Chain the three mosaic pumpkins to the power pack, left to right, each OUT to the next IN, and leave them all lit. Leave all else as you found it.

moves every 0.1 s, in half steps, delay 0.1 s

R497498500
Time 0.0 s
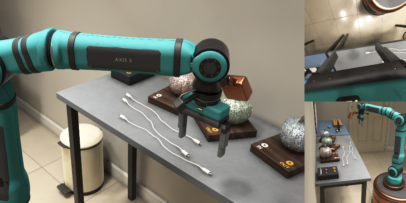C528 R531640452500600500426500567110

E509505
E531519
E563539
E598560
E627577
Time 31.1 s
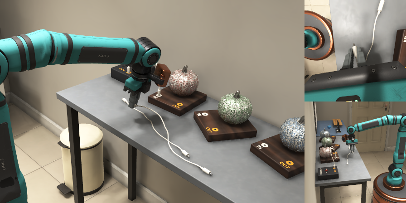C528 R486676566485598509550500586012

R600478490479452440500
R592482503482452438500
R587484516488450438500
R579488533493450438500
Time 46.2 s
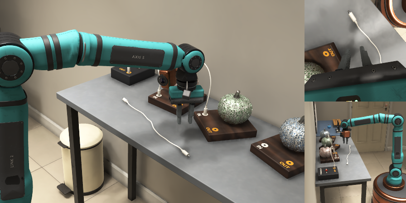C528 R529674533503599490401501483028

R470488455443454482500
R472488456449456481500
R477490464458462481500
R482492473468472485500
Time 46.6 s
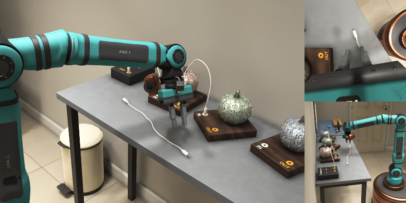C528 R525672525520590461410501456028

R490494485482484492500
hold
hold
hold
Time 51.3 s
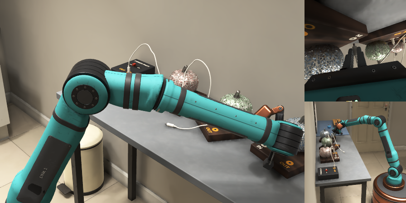C528 R598676517511554584401500513011

R496518501
R498516501
R498514501
R498514501
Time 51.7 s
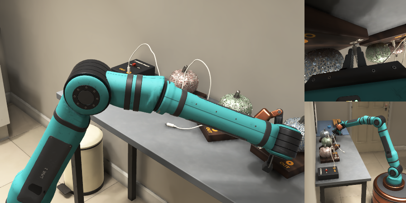C528 R598679518511554584401500513011

R497514499
R496514499
R497514499
R496514499
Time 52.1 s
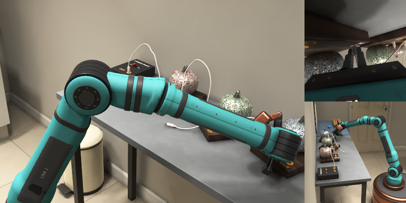C528 R598681518511553584401500513011

hold
hold
R496502499
R496496499
hold
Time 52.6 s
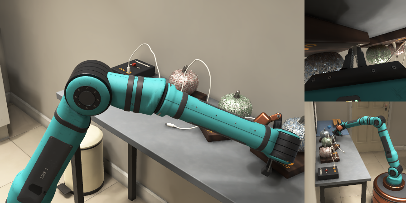C528 R598681518512552584401501513011

hold
R496494499500500500517
hold
hold
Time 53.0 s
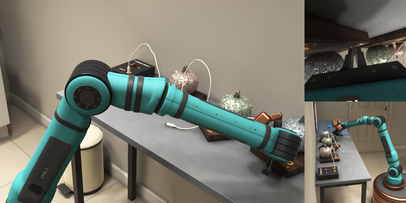C528 R598681518511553584401500513012

R498496501
R499496496
R494490472
R485480446496502501500
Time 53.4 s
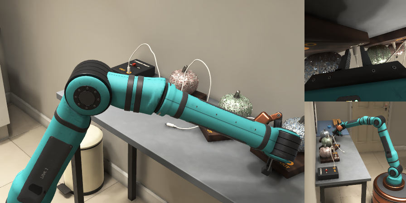C528 R598681517511553584401500513028

R467474442486516503500
R445474458472532506500
R427478487461548510500
R418482508454556514500
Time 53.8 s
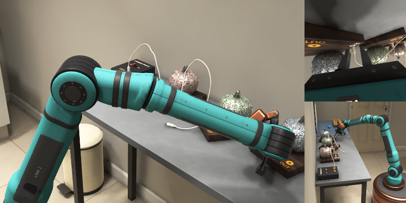C528 R592678509519561577403499524028

R417486519452560520500
R415486522454562525500
R416486523458562528500
R416484521460562532500
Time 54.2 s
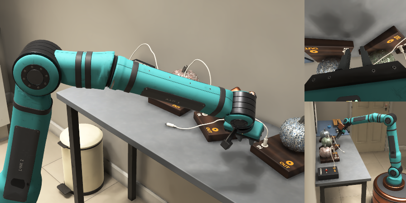C528 R578676512532582547418499557028

R418486526463562535500
R420486528465562540500
R425486533470562543500
R429486537474562546500
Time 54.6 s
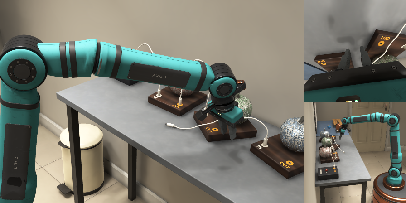C528 R564674516524596517444500583028

R434484543480562547500
R435486547484562549500
R439486552489560551500
R441486555493560553500
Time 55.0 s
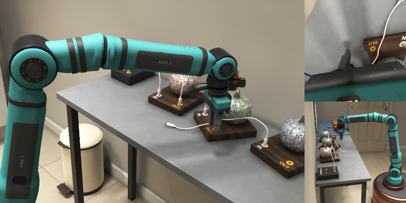C528 R553672524500600500479500598028

R442486558498560554500
R443486558504562553500
R443484559508562553500
R447484556514558551500
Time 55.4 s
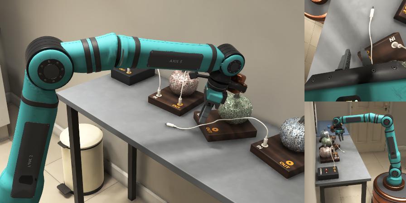C528 R544670532474596502510500599028

R455486547515548542500
R465488534514536530500
R480492520508522518500
hold
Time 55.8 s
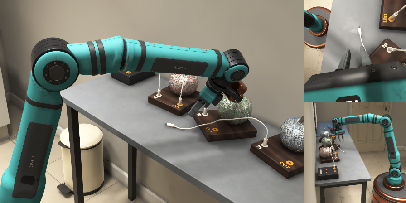C528 R536668541453585521542500591028

R496498504
hold
R496498501502500500500
hold
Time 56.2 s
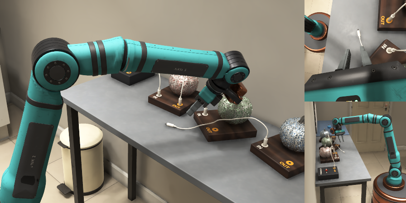C528 R535668542451584523544501590028

hold
R484514512500504500500
R469532527500508500500
R450554542500512500500
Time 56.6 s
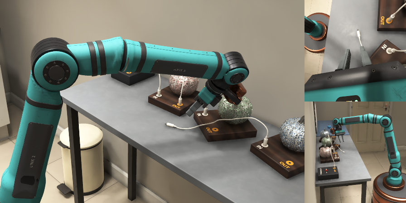C528 R534669543451584524545500589028

R441564550500514500500
R440568551500514500500
R444564548500514500500
R457554536500510498500
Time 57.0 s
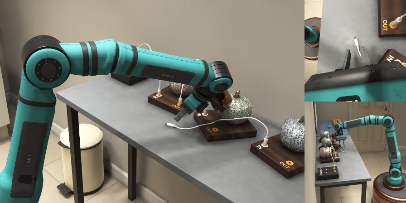C528 R525681552453584528552501585028

R469544524501508498500
R481536513
R489532505500502500500
R492520502
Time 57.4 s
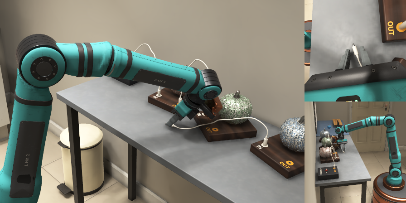C528 R520689556455584530556500583028

hold
R496500501
hold
hold
R498498501500500500472
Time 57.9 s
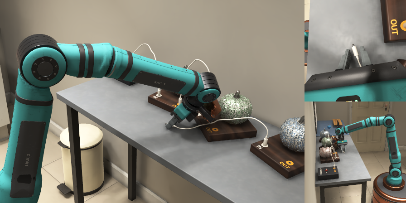C528 R519691556455584530556500583028

hold
hold
hold
R498494499499498498500
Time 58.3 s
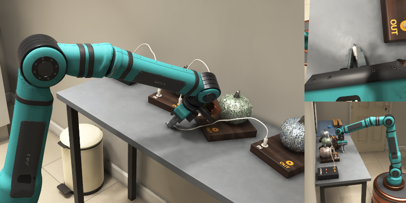C528 R519691556455584530556500583012

R498474499496496493500
R499450498491492484500
R507424496484484469500
R517412492476478458500
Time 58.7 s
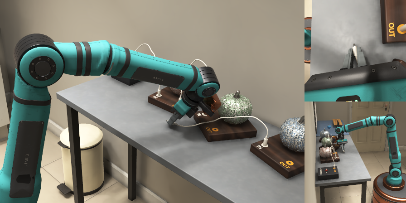C528 R520686556458587526553500585012

R534418486472472448500
R546432480473472442500
R555444475473470436500
R557448474476470436500
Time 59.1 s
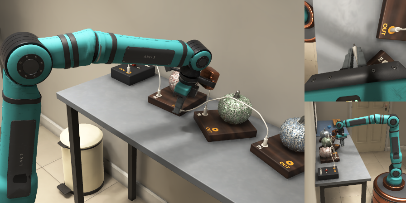C528 R526673553484599507539500592012

R558452474480470433500
R559458474482470434500
R559466473487468433500
R560474472488466433500
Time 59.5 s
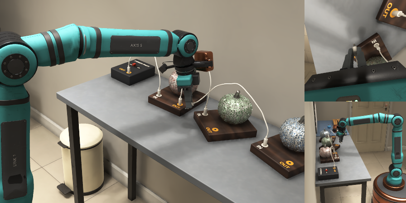C528 R536665549523597495522500598012

R563484471492466433500
R564492470497466433500
R565498469501464433500
R561506469504464435500
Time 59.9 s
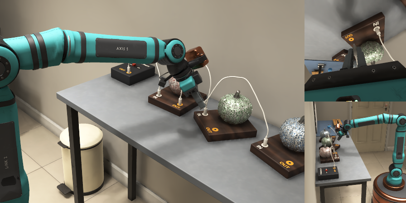C528 R546663545555583498504500600012

R555528473504470443500
R546552482504476455500
R529568491505486471500
R516564499503492484500
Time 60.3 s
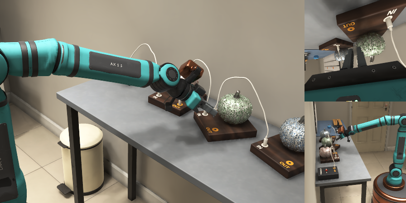C528 R558668540581557513484501599012

R506542500
hold
hold
hold
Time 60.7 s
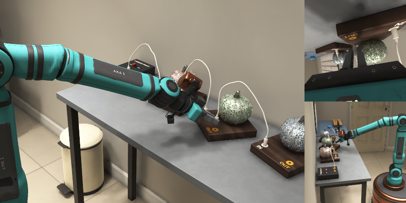C528 R559675540583554515482501598012

hold
R494508498
R492516498
R492520498
R496518498
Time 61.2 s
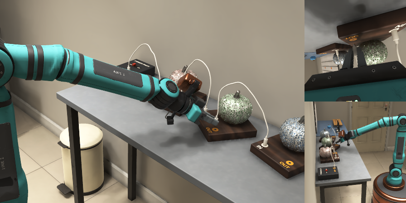C528 R559677540583554515482501598012

R498516498
R498516498
R498514500
R498520500
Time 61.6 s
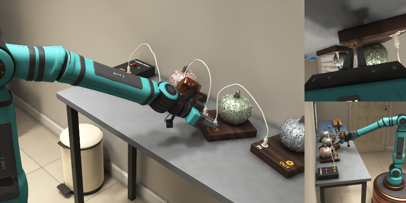C528 R558679540583553515482500598012

R498524500
R498526500
hold
hold
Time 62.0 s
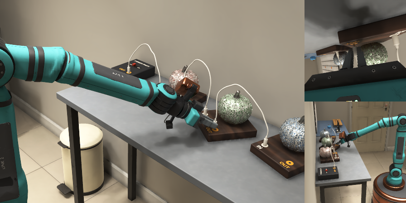C528 R558679540585551516482500598012

R500520498
R500514498
hold
hold
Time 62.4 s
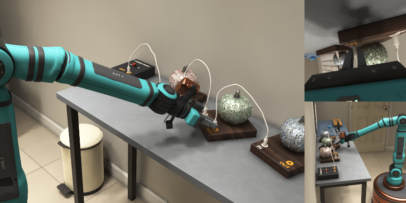C528 R558679540584552516481500598012

R498512498500500504500
hold
hold
R498502500
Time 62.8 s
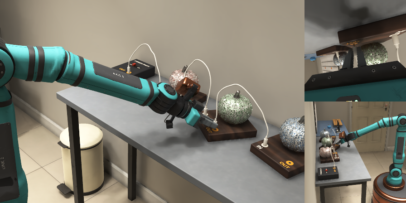C528 R558679540584552516481500598012

R498494500
R500490500
R504490500
hold
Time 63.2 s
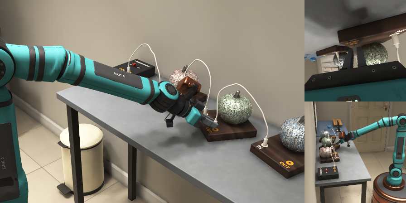C528 R559679540583554516482500598012

hold
R498500498
R498504498
R498510500
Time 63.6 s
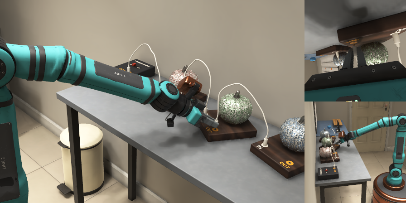C528 R559679540583554516482500598012

R498512500
R496514500
R498514500
R498516498
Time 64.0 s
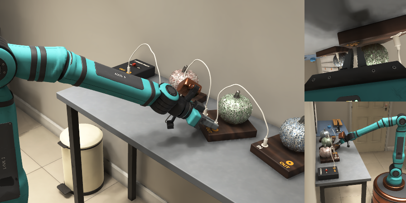C528 R559681540583553516481500598012

R498516498
hold
hold
R498502498
R498496500
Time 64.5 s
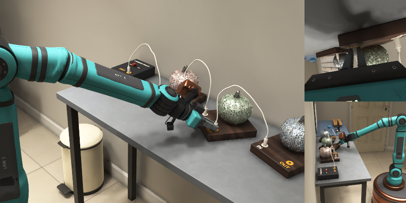C528 R559682540584553516481500598012

hold
hold
hold
hold
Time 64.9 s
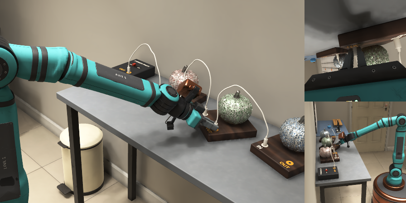C528 R559682540583554516482500598012

hold
R496494498
hold
hold
hold
R496494498500500500516
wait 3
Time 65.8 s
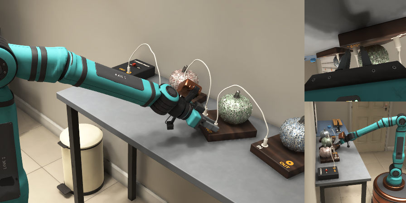C528 R559681540583554516481500598028

R484494498
R456486493
R424478497500500500472
R400472514498500504500
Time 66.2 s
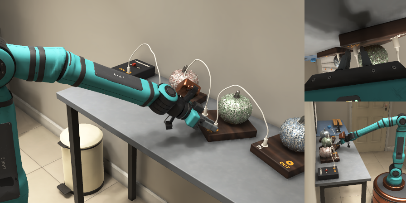C528 R558681540583554516481500598028

R391476540498498508500
R387478564498496512500
R388482579498496514500
R387482586496496516500
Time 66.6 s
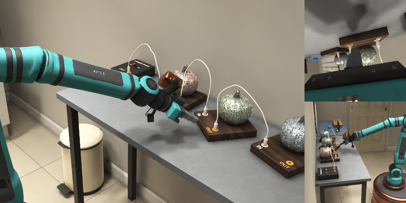C528 R539677545581557516481500598000

R391482592496496516500
R395482596496494516500
R400482602498494516500
R404480606498494514500
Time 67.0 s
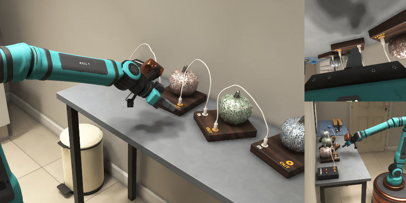C528 R520674560575564516479501598000

R407482609498494514500
R413482610498496514500
R414482612496496516500
R414482612496496516500
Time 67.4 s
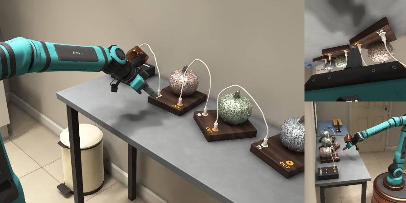C528 R504671578569570517476500597000

R412480612496494516500
R413482613498494514500
R415482613498494514500
R418482616498496514500
